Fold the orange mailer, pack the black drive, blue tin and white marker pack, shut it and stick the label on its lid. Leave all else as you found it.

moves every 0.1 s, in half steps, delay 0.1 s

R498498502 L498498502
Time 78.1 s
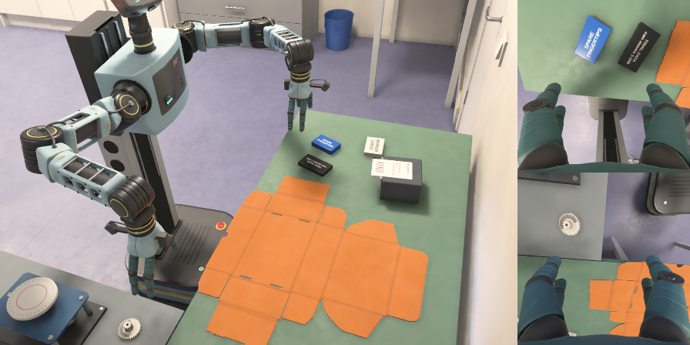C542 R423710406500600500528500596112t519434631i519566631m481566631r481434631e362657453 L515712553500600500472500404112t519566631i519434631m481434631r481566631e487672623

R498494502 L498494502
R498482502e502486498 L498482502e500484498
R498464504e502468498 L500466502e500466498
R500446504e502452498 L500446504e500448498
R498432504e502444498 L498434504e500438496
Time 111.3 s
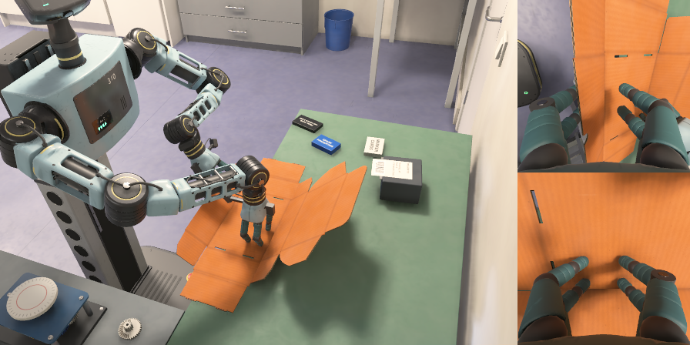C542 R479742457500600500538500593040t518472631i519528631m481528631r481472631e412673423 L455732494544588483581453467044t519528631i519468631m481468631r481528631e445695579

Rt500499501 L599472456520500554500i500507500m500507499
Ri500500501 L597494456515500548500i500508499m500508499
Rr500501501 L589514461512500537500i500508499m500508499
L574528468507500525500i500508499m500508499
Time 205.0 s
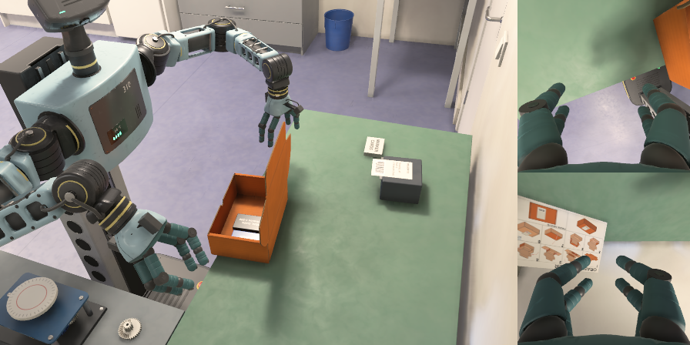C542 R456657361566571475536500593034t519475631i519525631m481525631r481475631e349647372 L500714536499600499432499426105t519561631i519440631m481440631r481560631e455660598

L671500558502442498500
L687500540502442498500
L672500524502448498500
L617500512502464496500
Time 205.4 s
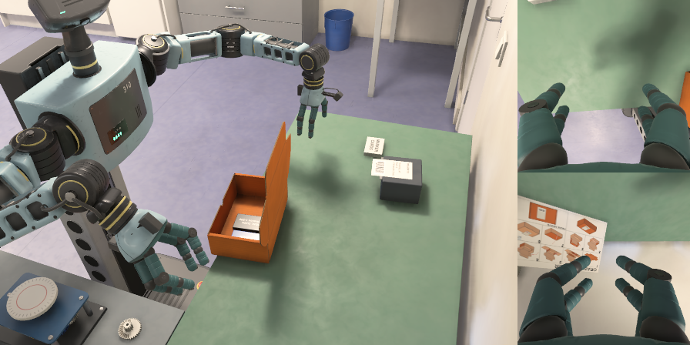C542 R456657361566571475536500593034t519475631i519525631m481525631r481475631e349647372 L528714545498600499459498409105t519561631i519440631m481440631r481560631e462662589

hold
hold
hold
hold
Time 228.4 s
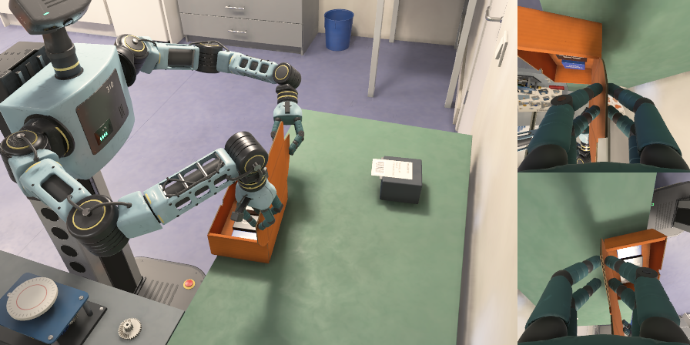C542 R484696427507599516411499545002t519490631i519508631m481514631r481489631e410656390 L503705501496558419600500495001t519508632i519491632m481487632r481508631e442675589

R494498501500512498500i500496500m500501500r500505500 L490498499500486500500t500485492i500521488m500522489r500480489
R496498504500526498500r500505500 L488500497500474500500t500477485i500533476m500534478r500470478
R497500506500540500500t500511495i500486493m500486494r500513493 L487500495500460498500t500474482i500535472m500536474r500468475
R497500510500558498500t500521489i500474482m500471484r500525483 L485500492500442498500t500475483r500469476
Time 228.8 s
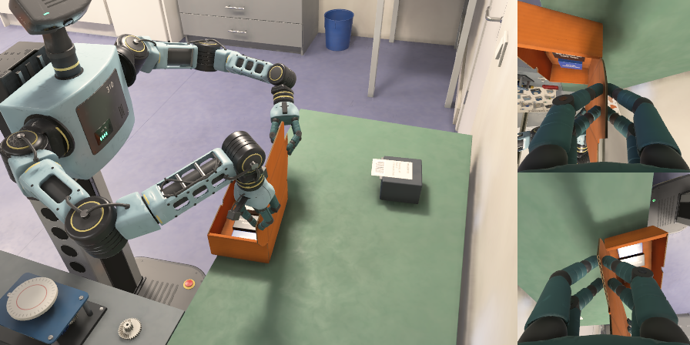C542 R483696428509598515415500552001t519488632i519505631m481513631r481495631e409657389 L502705501503558419600500504000t519506631i519494631m481490630r481503630e440675592

R499500512500574496500t500528483i500466472m500463474r500532474 L483502488498426496500m500534476
R500500516501584494500m500465476e498498498 L480502482496416496500i500534474
R502502518501588494500t500526484i500468474 L475504473495414493500
R506502523501590492500t500525485i500468475 L478506463491414493500
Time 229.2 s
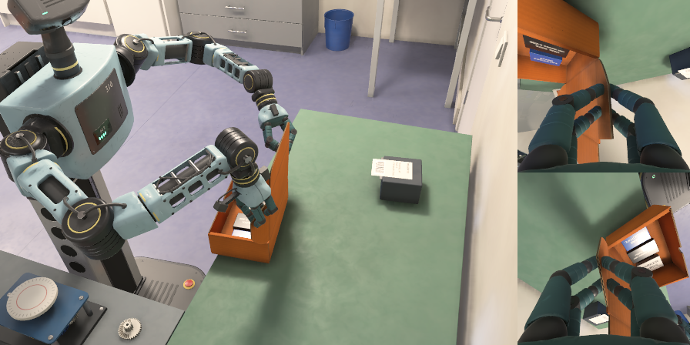C542 R483696429515598510441501581000t519490630i519503630m481509630r481497630e409657388 L500705500536559427590498543000t518507631i519495630m481491630r481504630e434671600

R507504525503590490500 L482506458489412489500m500534476r500468475
R509502527503590486500 L491506453487410487500
R509504527506588485500m500469478 L497506453485410486500
R509504529506580485500 L499504454485414486500
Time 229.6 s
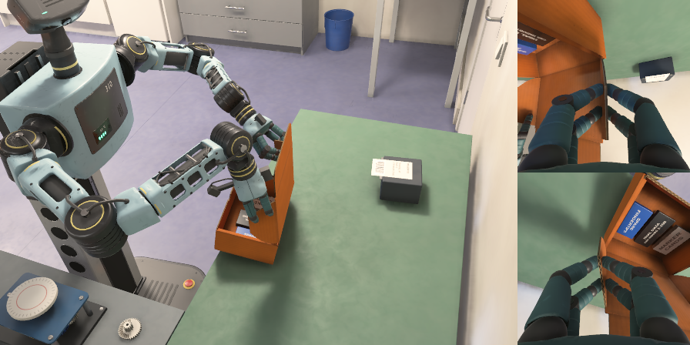C542 R484697432523597500487503599000t519490630i519503630m481507629r481495630e410657389 L498706495567554450562496579000t519506630i519494630m481493629r481505630e433679596

R507506529506570483500 L498506460486424484500
R495510526503554474500 L491512471484442476500
R480516522498536464500 L480520484485460466500
R462524520495520455500e463518466 L468528495484478458500e466540480
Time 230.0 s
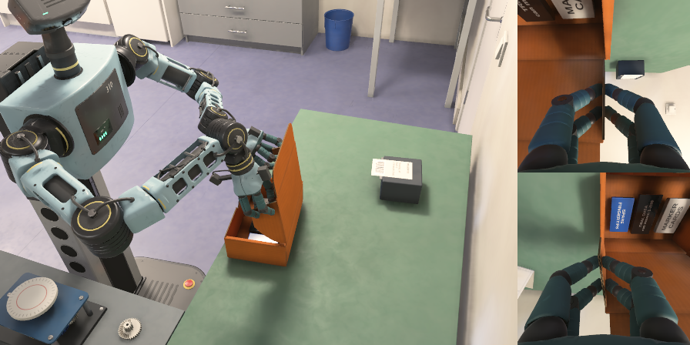C542 R485698435532594491525501597000t519491630i519503630m481507629r481495630e411659391 L499707491587544476527500596000t519506630i519494630m481493630r481506630e435695579

R450532519491508451500 L464536502487490452500e459532504
R450536519489502451500 L465538504487496450500e461526510
R454536517491498455500t499525485r500533473 L469538505489500453500t500477485r500467474
R468526513493498467500 L480528502493502467500
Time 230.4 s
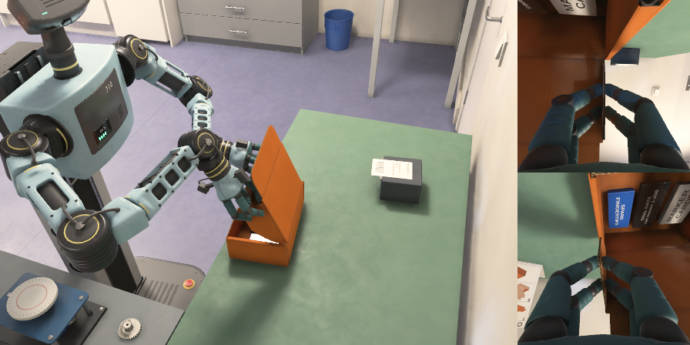C542 R480702437551584485531499595000t519491630i519503630m481508629r481495630e405662386 L494710491595522480520502598000t519506630i519494630m481493630r481505630e429701577

R481516510r500533474 L488518501496502481500
hold
L496506498500500496500
hold
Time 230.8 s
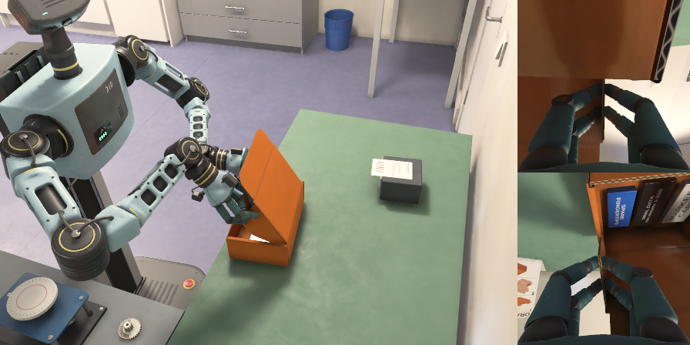C542 R476705438563576482530497595000t519491630i519503630m481507629r481495630e401665383 L492713492597507479521504598000t519506630i519494630m481493630r481505630e426702578

hold
hold
Rt500519489i500474482m500476485r500526482
Rt500507497i500490495m500491496r500510495
Rt500499500i500501500m500501500r500499500
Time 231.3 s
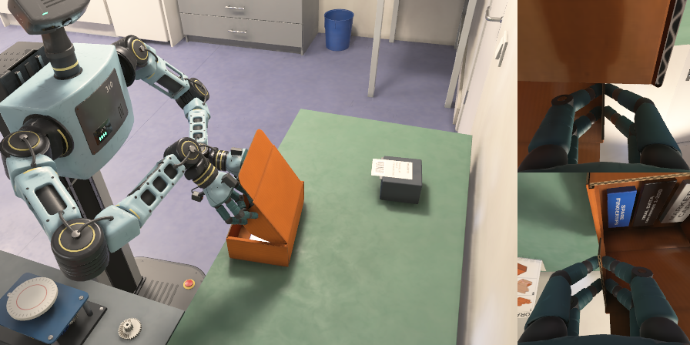C542 R476705438563576482530497595000t519491630i519503630m481507629r481495630e401665383 L492713491598507479521504598000t519506630i519494630m481493630r481505630e425703578

Rt500497500i500503500m500503500r500497500
Rt500495500i500505500m500505500r500496500
Rt500483500i500523500m500519501r500481500
Rt500468499i500533500m500529501r500465499
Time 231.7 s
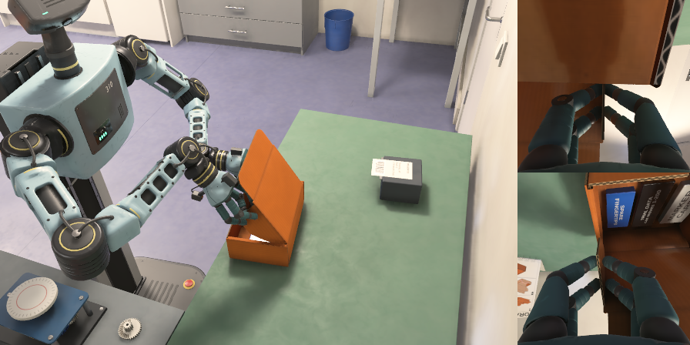C542 R476705439563576483530497595006t519485631i519507630m481511630r481489630e401665383 L492714491598507479521504598000t519506630i519494630m481493630r481505630e425703578

Rt500467498i500533500m500529501r500463498
Rt500483500r500478500
Rt500497500i500511500r500492500
Rt500503501r500500501
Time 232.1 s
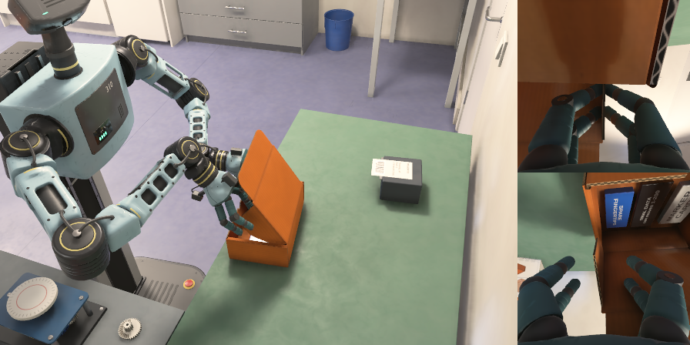C542 R476705439563576483530497596070t519454630i519540631m481540631r481456630e401665383 L492714491598507479521503598000t519506630i519494630m481493630r481505630e425703578

Rm500502500
R498498500 Lt500477486i500535473m500533474r500467475
R492492501r500501500
R483484504
R467466509
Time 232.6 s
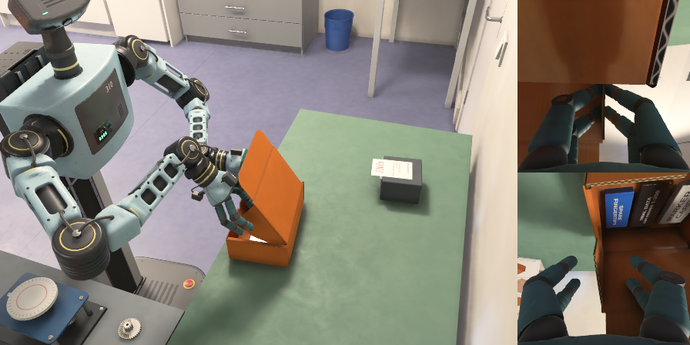C542 R476705439563576483530497596070t519457631i519543631m481542631r481456631e401665383 L492714491598507479521503598000t519506630i519494630m481493630r481505630e425703578

R455450509498498500500
R446438500495490506500
R446434480488480515500
R448432442479460530500
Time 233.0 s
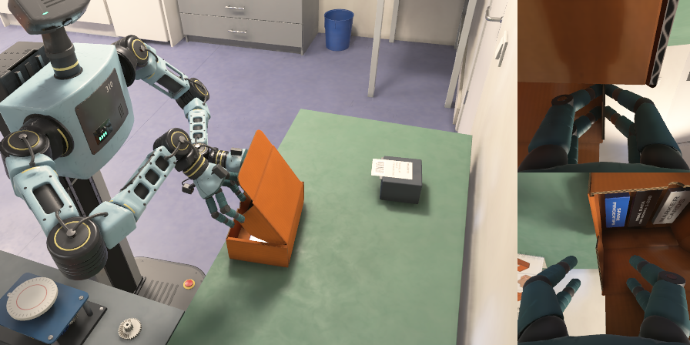C542 R470698440563576483528498596070t519457631i519543631m481543631r481457631e400663382 L492714491598507479521503598000t519506630i519494630m481493630r481505630e425703578

R455432413469440543500
R479428409466422553500
R510424427468408557500
R540426450470400559500
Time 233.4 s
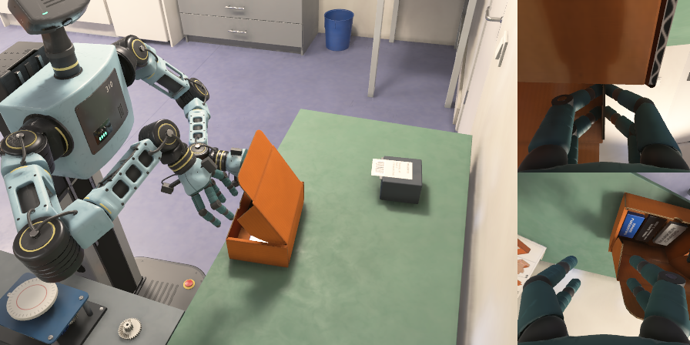C542 R463689431554583486506512599070t519457631i519543631m481543631r481457631e391654375 L492714491597507479521503598000t519506630i519494630m481493630r481505630e426703578

R562432468472396557500
R585444493474392552500
R601456519479388542500
R603472551484392535500e609460606
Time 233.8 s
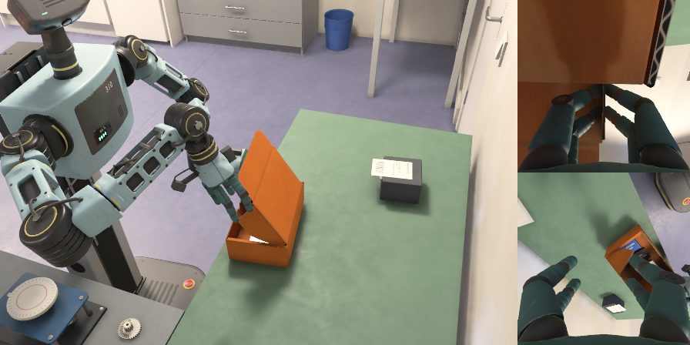C542 R471678423527596495443520580070t519457631i519543631m481543631r481457631e399648380 L492714491598507479521503598000t519506630i519494630m481493630r481505630e426703578

R594484580487404527500
R577498611490430517500
R564510636493456509500
R554518655496476504500 Lr500468476
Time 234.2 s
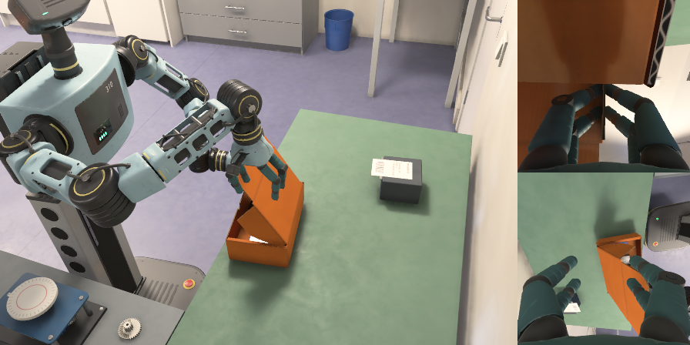C542 R486674433510600498408510537070t519457631i519543631m481543631r481457631e416642398 L492714491598507479521503598000t519506630i519494630m481493630r481505630e425703578

R549520666498486500500
R539516677498492498500
R527512680
R502512647
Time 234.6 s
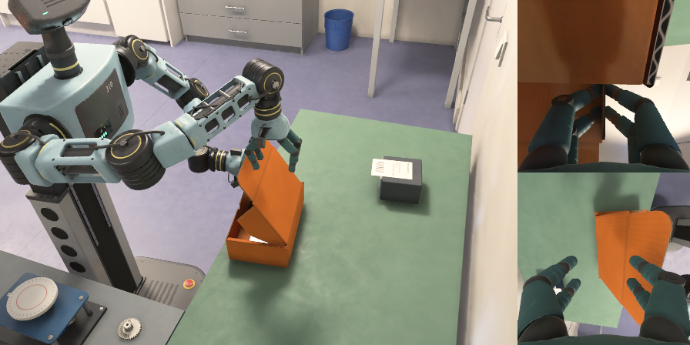C542 R494677458507600498404507526070t519457631i519543631m481543631r481457631e427641421 L492714491598507479521503598000t519506630i519494630m481493630r481505630e425703578

R477516604e504500555
R459530560
R450544531502500498500
R454558515502500502500
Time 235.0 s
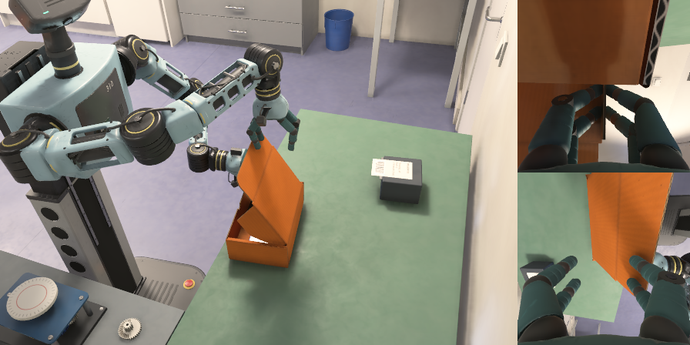C542 R493680477508600497404509525069t519457631i519542631m481542631r481457631e428640434 L492714491597507479521503598000t519506630i519494630m481492630r481505629e425703578

R465570510503500506500m500502500
R479580506503500508500i500504500m500504500
R490584501503500510500
R498572500503500510500i500505500m500505500 L500494500
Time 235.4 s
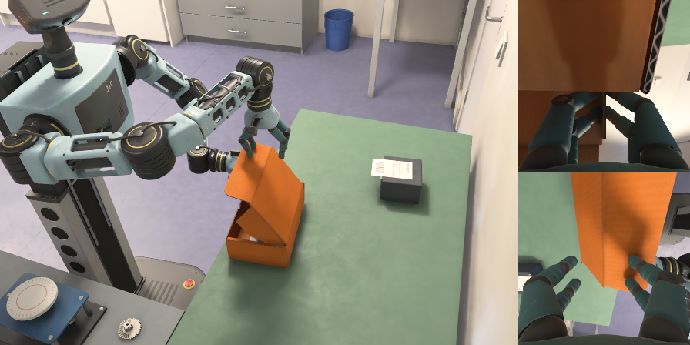C542 R488689480506600499403506525067t519457631i519540631m481540631r481457631e429646430 L492714491598506479521503598000t519506630i519494630m481493630r481505629e425703578

R502552498501500508500m500505500
R498516498i500501500
R494482499
R492456499
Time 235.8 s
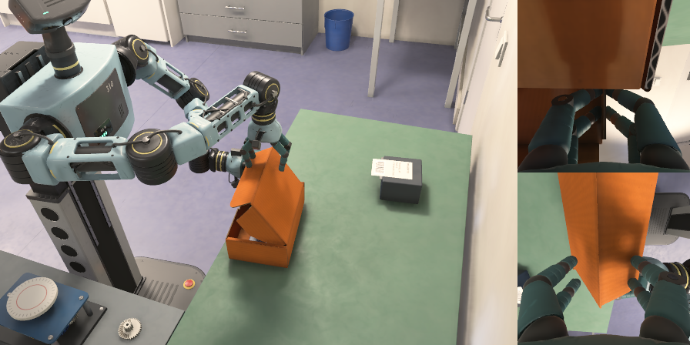C542 R488698480500600500403500525071t519457631i519544631m481544631r481457631e429650431 L492714491598506479521503598000t519506630i519494630m481493630r481505629e425703578

R494448499i500499500
R496458498 Li500535472m500534473r500469477
hold
Rm500499500
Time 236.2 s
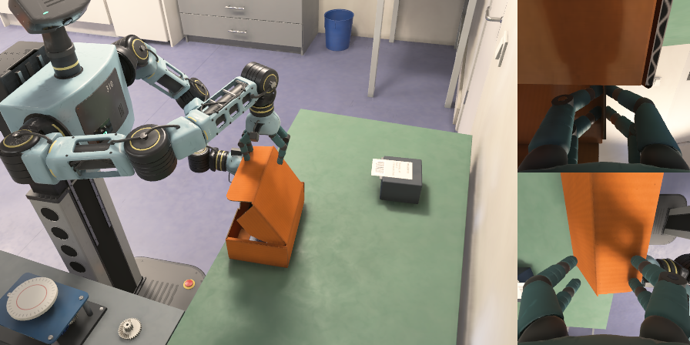C542 R487692480500600500403500525072t519457631i519545631m481545631r481457631e429647432 L492714491598507479521503598000t519506630i519494630m481493630r481505629e425702578

hold
Rm500498501
Rm500497501
Lt500482490i500528481m500527481r500475484
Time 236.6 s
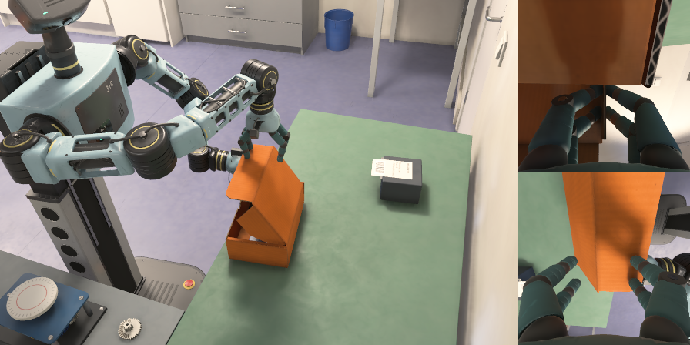C542 R487690480500600500403500525071t519457631i519544631m481545631r481457631e429647432 L492714491598507479521503598000t519506630i519494630m481493630r481505629e425702578

R496502500m500496500 Lt500494497i500510495m500510495r500491496
R494504499m500496500 Lt500501500i500499500m500499500r500501500
R492506499m500496500 L492498501t500503500i500497500m500497500r500503500
R492506499 L481494504502502498500t500504500i500495500m500495500r500505500
R494504499500502500500m500497500 L453486509502504496500t500507500i500491500m500492500r500509500
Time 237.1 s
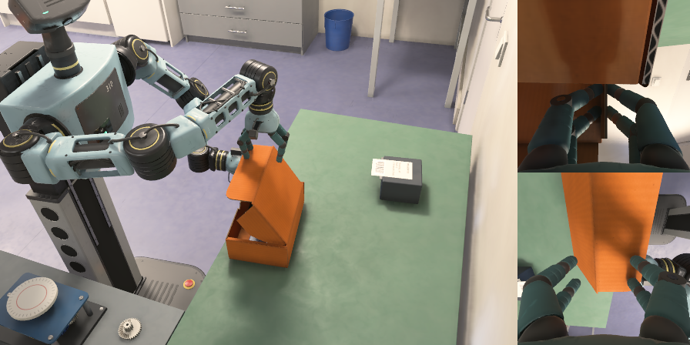C542 R487690480500600500403500525071t519457631i519544631m481543631r481457631e429647431 L492714492598507479521503598002t519510631i519491630m481490630r481508630e425702578

L426478516503506494500t500508501i500493501m500494501r500508501
L415476521503506494500t500505501m500497501
L423476522503506494500m500499501
L449484525i500499500
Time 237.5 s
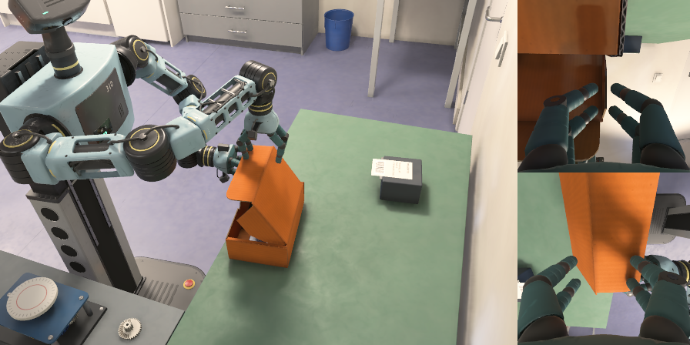C542 R486691480500600500403500526071t519457631i519544631m481542631r481457631e429648431 L483711494597505476524501597016t519517631i519485631m481484631r481515631e422702582

L478492534504504500500
Rm500499500 L505496567518518516500
Rm500500501 L526498597533532534500
L550498600534538554500
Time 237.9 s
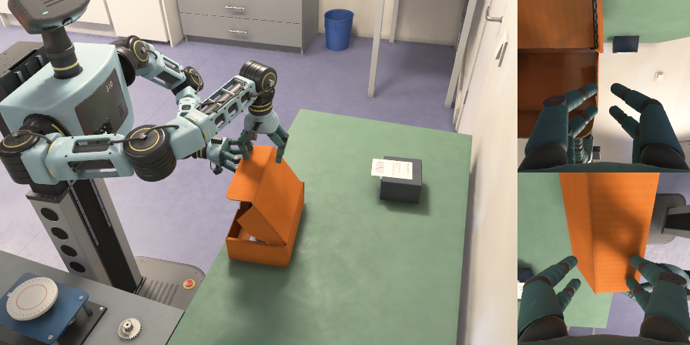C542 R486691480500600500403500526071t519457631i519544631m481542631r481457631e429648431 L478710501595510471530496595017t519517631i519484631m481483631r481516631e420698590

L572498584527536569500
L592500560518530580500
Rm500500499 L611500534511526584500
Rm500501499 L626498511505524581500
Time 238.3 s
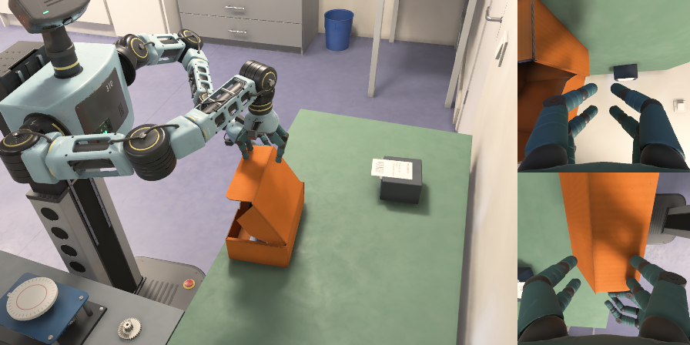C542 R486690480500600500403500526071t519457631i519544631m481542632r481457631e429648431 L488712513581543459547494588017t519517631i519484631m481484631r481516631e422673607

L639502479496524576500
L647512445483526569500
L637528418475526564500
L621540398470524557500
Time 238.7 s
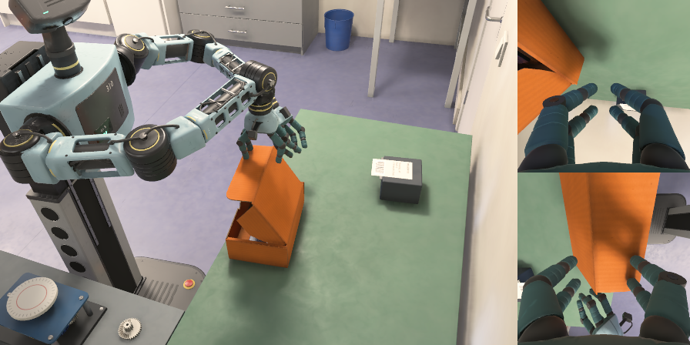C542 R486691480500600500403500526071t519457631i519544631m481543631r481457631e429648431 L509715513550572452556515582017t519517631i519484631m481484631r481516631e435670600

L584548376471520549500
L542554352472514537500
L505554344479510528500e543524344
L482552351486504523500
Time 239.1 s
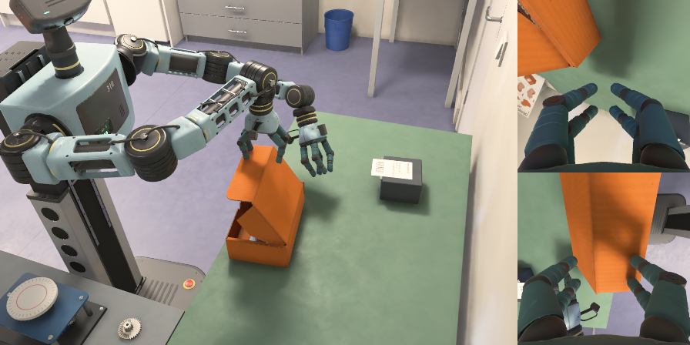C542 R486691480500600500403500526071t519457631i519544631m481543631r481457631e429648431 L526722492521573434556546569017t519517631i519484631m481484631r481516631e450676574

R492502499 L468542382492502519500
R490506501m500500501e498502496 L459532417500500522500
R479518504e498504486 L455522451504500523500
R469532507 L460512478506500523500
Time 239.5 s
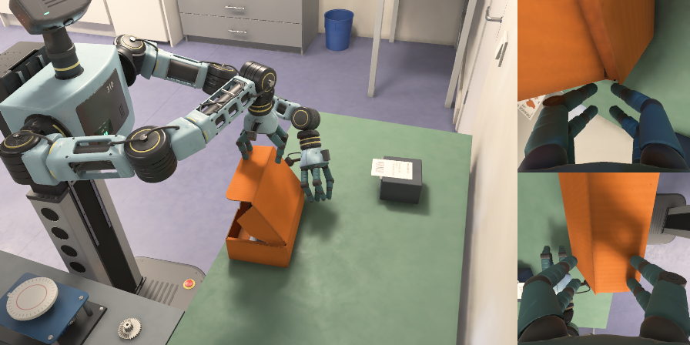C542 R486691480500600500403500526071t519457631i519543631m481542631r481457631e429648430 L522729474511571431551556565017t519517631i519484631m481484631r481516631e453678556

R463542508 L469504493506500519500
R463544508m500501500 L474500501504500517500
R467548507500500498500 L482498502505500513500
R473550505499500494500m500502500
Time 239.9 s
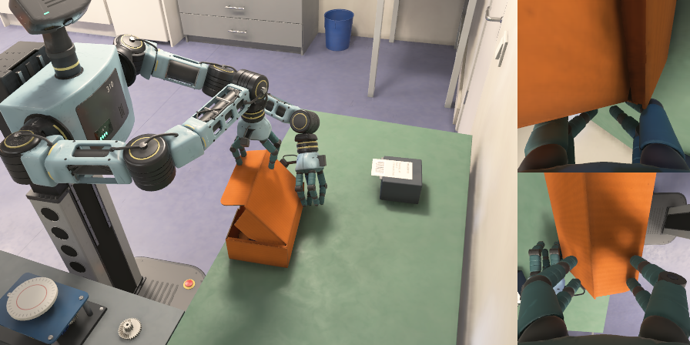C542 R481697482500600500403500526071t519457631i519543631m481542631r481457631e428650427 L517730473504574433545559567017t519517631i519484631m481484631r481516631e453678554

R482554502498500486500
R492554499493500473500
R500554498491498467500 Li500499500
R513550495491498467500
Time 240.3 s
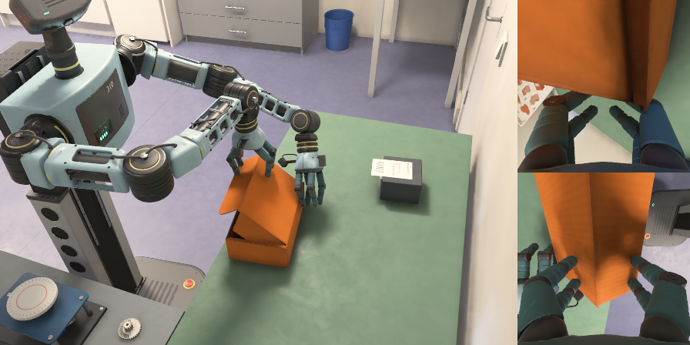C542 R479705482507600498404507526071t519457631i519544631m481544631r481457631e428654423 L517730473502575433544559568017t519517631i519484631m481484631r481516631e453677553

R517550494493498471500
R517550494495500475500i500497501m500499500
R511546495494500477500m500498500
R500538498494500479500m500497500
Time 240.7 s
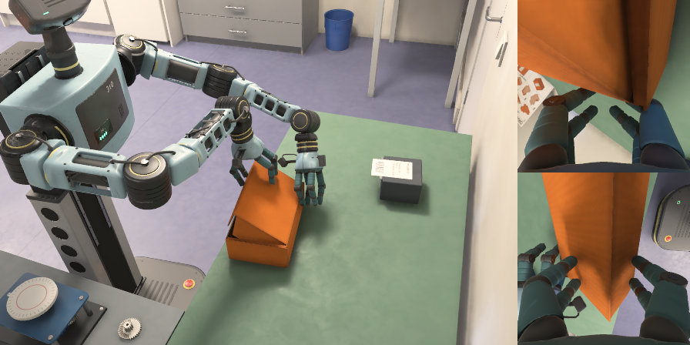C542 R481713481524597494406525524072t519457631i519545631m481546631r481457631e427657421 L517730473502575434544559568017t519517631i519484631m481484631r481516631e453677553

R496528500496500483500i500496500m500496500
R494516499i500495500m500496500 Li500498501
Rm500496500
Rm500496500
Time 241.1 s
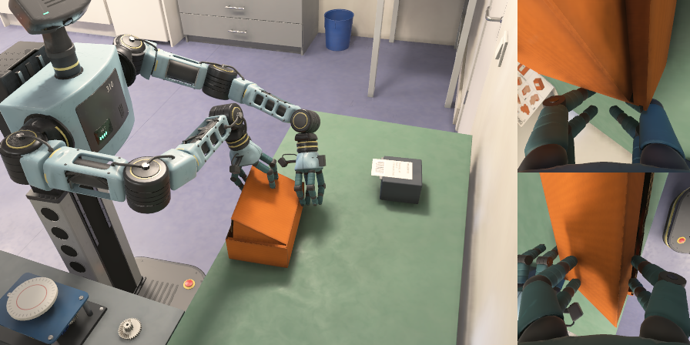C542 R481718481532594492409533524071t519457631i519544631m481544631r481457631e426659420 L517730473502575434544559568017t519517631i519484631m481484631r481516631e453677553

hold
Ri500496500
hold
R498502500503500508500
R494506503506498521500m500497501
R489508505508498535500i500497501m500497501
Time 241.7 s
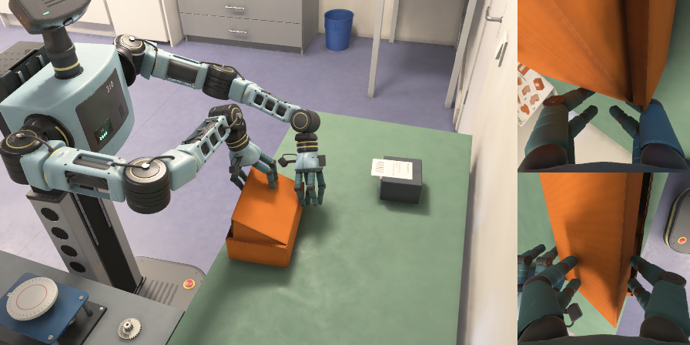C542 R481718481532594491409533524070t519457631i519543631m481543631r481457631e426660420 L517730473502575434544559568017t519517631i519483631m481484631r481516631e453677553

R487510505511498545500
R490514503513500552500t500502501 Li500498500
R492522503515500552500m500498500 L496500500
R492524503513500544500i500501500m500501500r500502501
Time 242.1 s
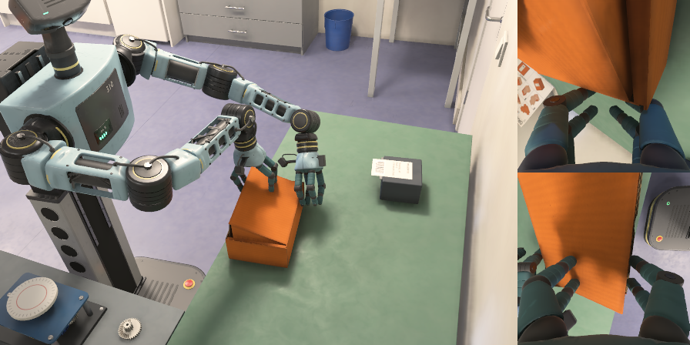C542 R480719482511599496404512525069t519456631i519541632m481541632r481456631e427661423 L517730473502575434544559568017t519517631i519484631m481484631r481516631e453677553

R492524503t499502500r500502501
R492518501m500502500
Ri500502500r500501500 Li500499500
Rt500502500r500501500 Li500501500
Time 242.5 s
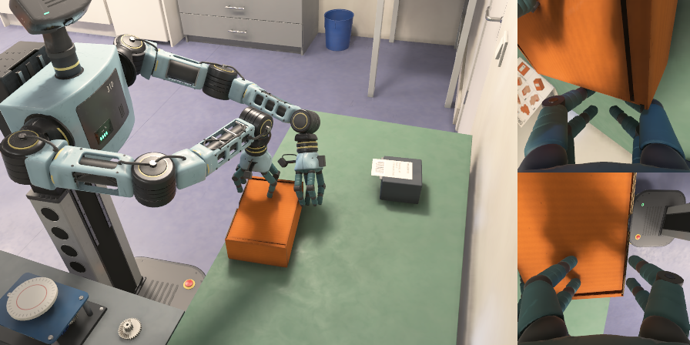C542 R479723482493600502403493525068t518457631i519541632m481542632r481457631e427664428 L517730473502575434544559568018t519517631i519482631m481484631r481516631e453678553

Rr500501500
R496506500
Li500501500
Rt500501500i500502499m500502499r500499500 Lt500501500i500500499m500499500r500501500
R496504500t500498500i500503499m500503499r500497500 L508496503499500494500t500513500i500487500m500487500r500513500
R496498500 L523490507496500485500t500515500i500481500m500484500r500516500
